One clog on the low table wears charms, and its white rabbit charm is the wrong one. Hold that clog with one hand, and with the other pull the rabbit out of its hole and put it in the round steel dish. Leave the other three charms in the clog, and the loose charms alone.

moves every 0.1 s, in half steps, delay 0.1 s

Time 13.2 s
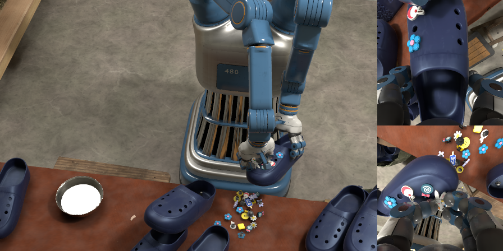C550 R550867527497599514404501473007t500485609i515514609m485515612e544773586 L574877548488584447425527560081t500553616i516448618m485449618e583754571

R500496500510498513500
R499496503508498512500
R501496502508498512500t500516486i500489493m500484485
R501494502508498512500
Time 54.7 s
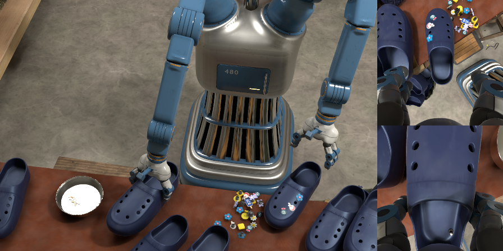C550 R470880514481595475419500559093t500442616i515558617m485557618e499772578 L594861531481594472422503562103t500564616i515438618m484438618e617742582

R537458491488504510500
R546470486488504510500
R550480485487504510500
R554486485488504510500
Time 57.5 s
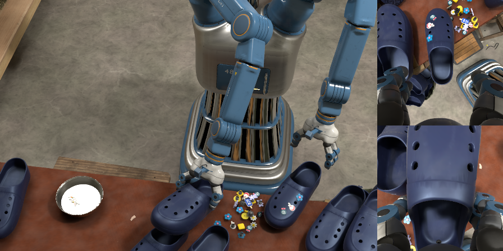C550 R506879504463579452422501563093t500442616i515558617m485557618e545784585 L594861531481594472422503562103t500564616i515438618m484438618e617742581

hold
hold
Rt500514501i500488501m500488501
R500502500t500499500i500499500m500499500
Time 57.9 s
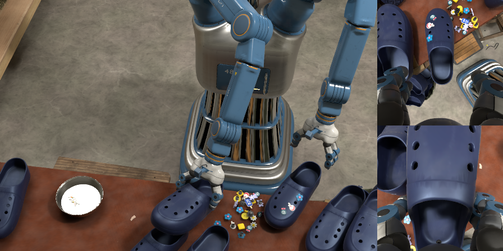C550 R506879504463579452422501563093t500442616i515558617m485557618e545784585 L594861531481594472422503562103t500564616i515438618m484438618e617742581

R500500500i500501500m500501500
Rt500499500i500502500m500501500
Rt500499500i500502500m500502500
Rt500498500i500502500m500502500
Rt500497500i500503500m500503500
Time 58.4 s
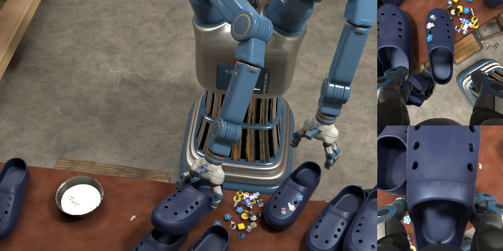C550 R506879504463579452422501563098t500439616i515561617m485559617e545784585 L594861531481594472422503562103t500564616i515438618m484438618e617742581

hold
Rt500498500i500501500
hold
Ri500499500
hold
Rt500498500i500501500m500503500
Rt500493500i500506500m499507500
hold
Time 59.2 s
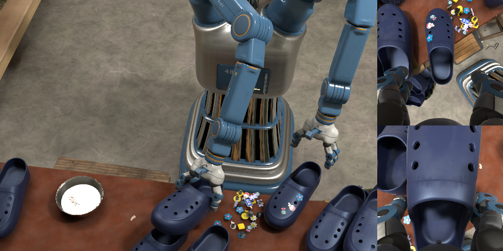C550 R506879504463579452422501563105t500435616i515563617m485563617e545784585 L594861531481594472422503562103t500564616i515438618m484438618e617742581

Ri500505500m500505500
Rm500502500
hold
R501498502
R507488508
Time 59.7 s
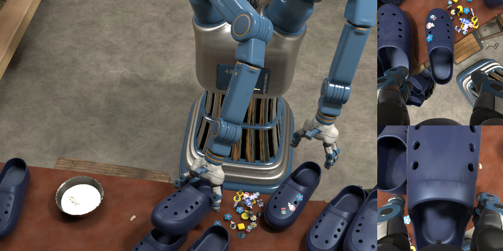C550 R506879504463579452422501563115t500429616i515570617m485570617e545784585 L594861531481594472422503562103t500564616i515438618m484438618e617742581

R514472517
R517454526
R517444535
R510438539
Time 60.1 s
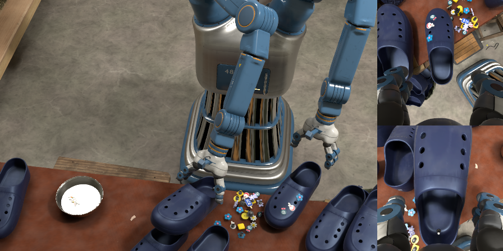C550 R510869511463579452422501562115t500429616i515570617m485569617e550774589 L594861531481594472422503562103t500564616i515438618m484438618e617742581

R502436539
R491436538
R485440538
R484450530
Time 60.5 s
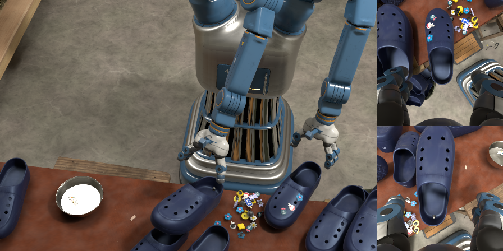C550 R508857518463579452422501562115t500429616i515570617m485569617e551759594 L594861531481594472422503562103t500564616i515438618m484438618e617742581

R489464520
R493482511
hold
hold
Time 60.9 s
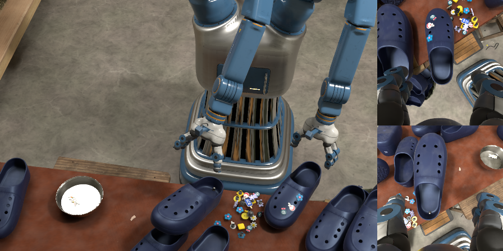C550 R506852521463579452422501562115t500429616i515570617m485569617e550754596 L594861531481594472422503562103t500564616i515438618m484438618e617742581

hold
R505516488501500497500
R509536476503500497500
R513550467505500496500
R513554462503500495500
